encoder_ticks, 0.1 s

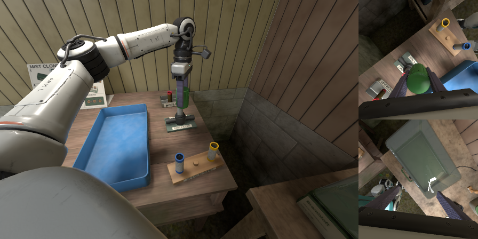R joints 2 127 23 101 -48 104 -157, 332 -385 1183, 0 0 -100, 0 -100 0, 128. L joints 110 43 -96 70 -78 102 136, 545 316 1049, 0 -1 -100, -95 -30 1, 54. Torso joints 341. Base. Head 35 38. Camera 141 50 1322, 64 45 -62, 57 -82 0
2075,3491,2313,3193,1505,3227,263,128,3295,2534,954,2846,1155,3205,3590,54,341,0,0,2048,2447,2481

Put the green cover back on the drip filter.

2075,3491,2313,3193,1505,3227,263,128,3293,2499,941,2732,1142,3205,3775,44,341,0,0,2048,2447,2481
